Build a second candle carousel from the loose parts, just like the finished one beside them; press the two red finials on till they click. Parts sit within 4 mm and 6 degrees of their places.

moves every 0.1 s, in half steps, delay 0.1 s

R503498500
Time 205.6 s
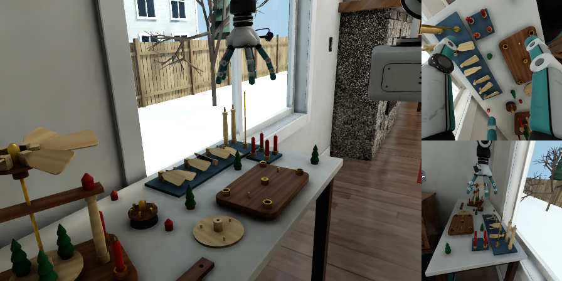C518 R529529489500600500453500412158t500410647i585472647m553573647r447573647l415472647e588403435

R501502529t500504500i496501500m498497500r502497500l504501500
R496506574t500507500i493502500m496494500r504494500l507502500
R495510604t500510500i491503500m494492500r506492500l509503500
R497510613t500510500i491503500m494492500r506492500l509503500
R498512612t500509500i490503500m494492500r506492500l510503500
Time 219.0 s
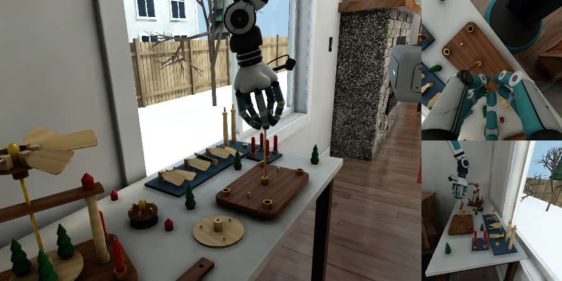C518 R534553430526596506435522427021t500481646i518495647m511515647r489515647l482495647e576410414

R426562427547522491500
R426566430554522501500
R430572432555518508500
R436580437548512512500
R442588443539504514500
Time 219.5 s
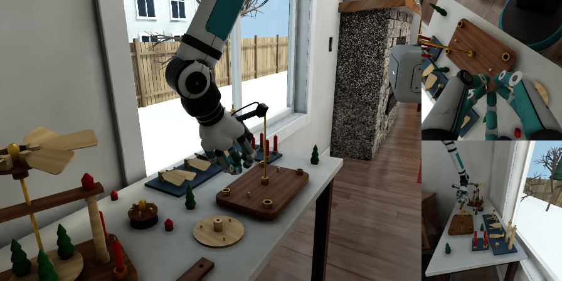C518 R515572411539583541426554461021t500481646i518495647m511515647r489515647l482495647e549437393

R450594450529498514500
R462580461520496511500
R482542481
hold
hold
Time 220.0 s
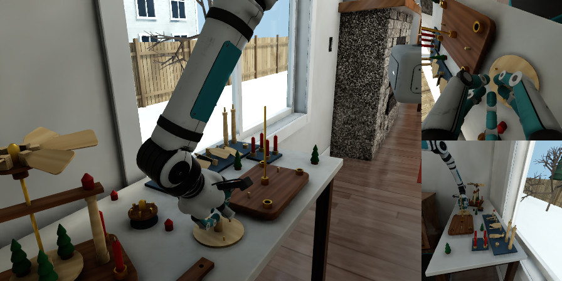C518 R503592399532573561421556475021t500481646i518495647m511515647r489515647l482495647e541464378

hold
R503498500500500500500t500486500i508497500m495493499r496507499l492497499
Rt500484500m490486490
Rt500482501m490486490r496506500l492497500
Rt500479501i503499500m490487489l489496501
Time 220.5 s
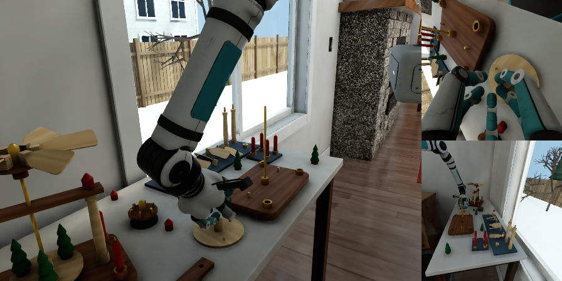C518 R503592399532573561420555475027t500471647i522493646m507510645r487519646l478493646e541464378

Rt500477500m491488488l488496502
Rt500481499m492488487l488496501
Rt500489499m492489486l487496501
Rm493490485l488496500
Rm494492486l487496500
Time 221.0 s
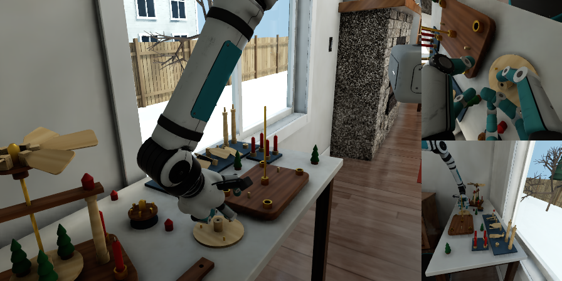C518 R503592399532573560420555475048t500442647i525492646m493490626r485521647l462488647e541464378

Rm496495489l487496499
Rm498497491l489496499
Rm499499493
R501502502m500499493
R501516502m500500494
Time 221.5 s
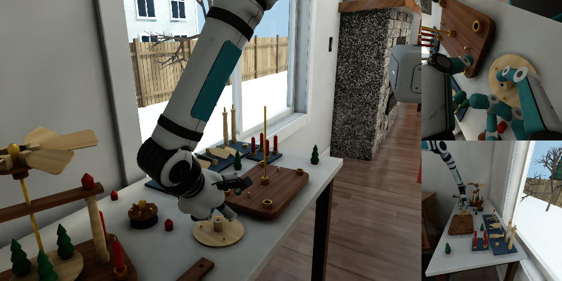C518 R503592399532573560420555475055t500441647i525492646m487482609r485522647l445482647e541464378

R501532502m500500494
R500536500m500500494
R503528500m500500494
R503514500m500501494
Rm501501494
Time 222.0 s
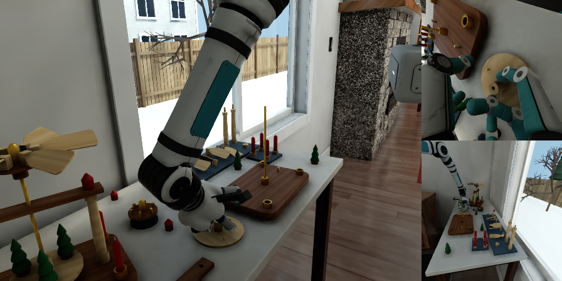C518 R503600399532573560421555475056t500441647i525492646m487482599r485522647l444481647e540471378

hold
hold
Ri492503500r505493500
hold
Ri492502500r505493500
Ri493502500r504494500
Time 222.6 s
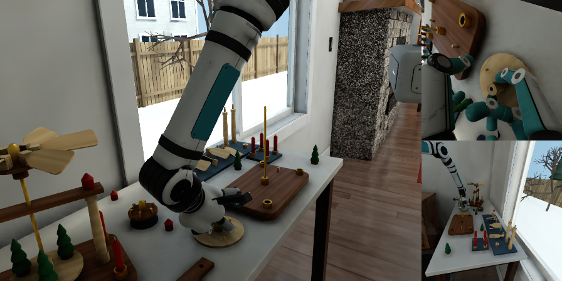C518 R503600399532573560420555475051t500441647i521494647m488483593r487518647l444481646e540471378

hold
Ri494502499r504495499
Ri491504497r506493497
Ri489505496r508491496
Ri487506494r509490494
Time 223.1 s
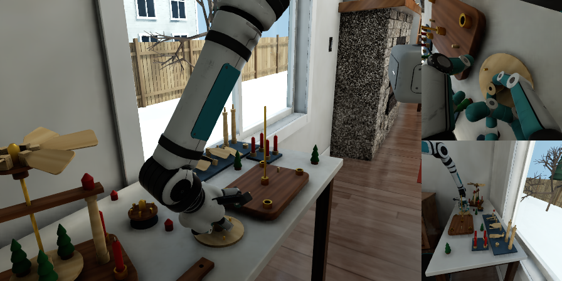C518 R503600399532573560420555475048t500441647i516494648m488483593r489513648l444481646e540471378

Ri486508492r511490492
Ri488509492r511492493
hold
R503494500
R504468502
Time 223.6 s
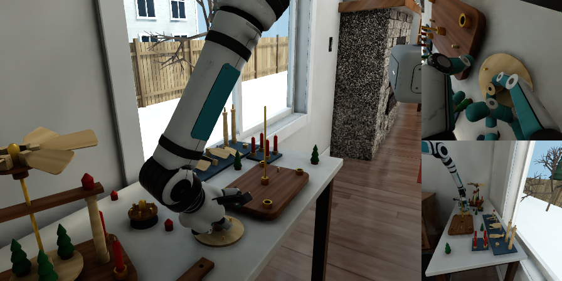C518 R503600399532573560420555475048t500441647i515495648m488483593r489513649l444481646e540471378

R505434504
R510404510498494501500
R519386521500490500500
R529382531500484500500
R535386539500480500500
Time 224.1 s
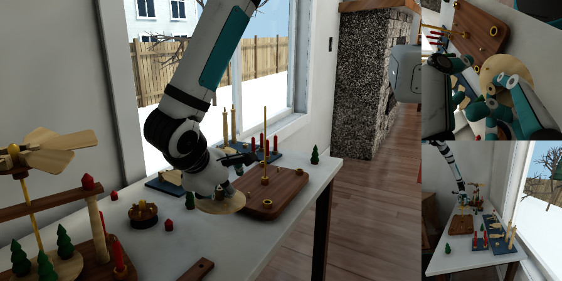C518 R505578402528574562422555470048t500441647i515496648m488483593r489513649l444481646e544452380

R537390549502474499500
R537394555502468499500
R537398562502464499500
R537402569502462499500
R543410575502462499500
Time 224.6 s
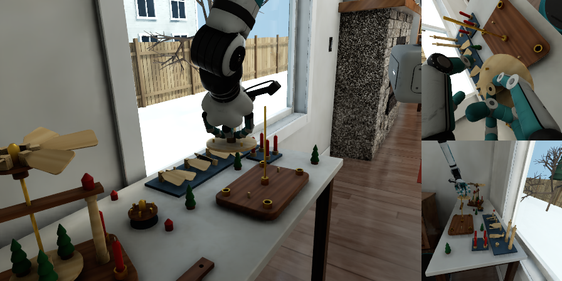C518 R514549418509574567434555448048t500441647i515496648m488483593r489513649l444481646e563421388

R554420579501464502500
R571440580501470502500
R583458576502478499500
R577476563502484499500
R564490548502488499500
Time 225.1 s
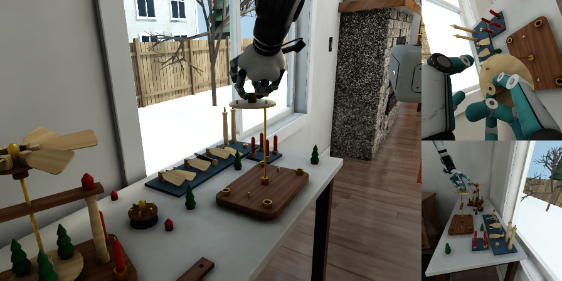C518 R531533439489574567451554432048t500441647i515496648m488483593r489513649l444481646e590401400

R541506530
R520516515
R509514506500500500500
hold
hold
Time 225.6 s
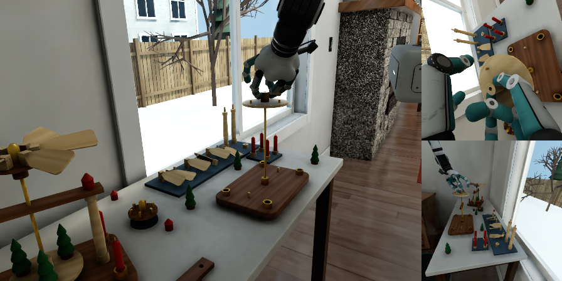C518 R538535444486574566454555430048t500441647i515496648m488483593r489513649l444481646e596399403

hold
R502498503503494500500
R503500505504488499500
R504508502503490500500
R503516500
R503522500
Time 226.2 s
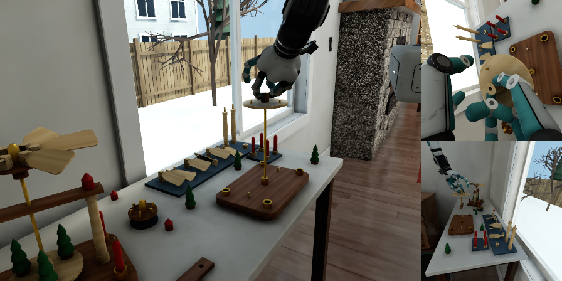C518 R539535445482572567459556428048t500441647i515496648m488483593r489513649l444481646e595399403

R503520500
R503512500
hold
hold
hold
